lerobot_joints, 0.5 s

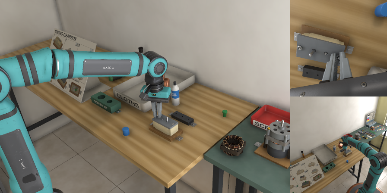R joints 15 -7 115 0 73 -42, 550 -132 69, 0 0 -100, -46 89 0, 7. Camera -139 -850 762, 57 64 -52, 71 -70 -9
{"j1.pos": 15.0, "j2.pos": -7.4, "j3.pos": 114.8, "j4.pos": 0.0, "j5.pos": 72.6, "j6.pos": -42.1, "grip.pos": 7}

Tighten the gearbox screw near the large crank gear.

{"j1.pos": 15.0, "j2.pos": -7.3, "j3.pos": 114.6, "j4.pos": -0.2, "j5.pos": 72.8, "j6.pos": 29.0, "grip.pos": 0}
